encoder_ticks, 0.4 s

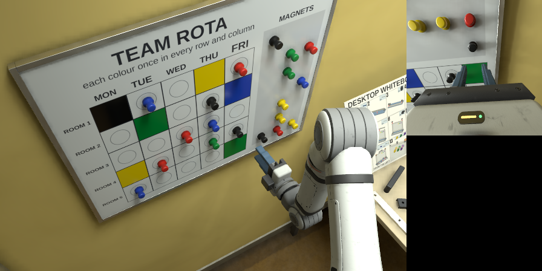R joints 8 53 128 -27 -91 -90, 639 24 985, 94 33 0, 0 0 -100, 34. Torso joints 576. Camera 19 246 1880, 63 -5 -78, -13 -99 -4
2137,2652,3506,1736,1013,1021,34,576

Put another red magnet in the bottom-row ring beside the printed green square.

2259,2664,3413,1612,1080,1075,34,576
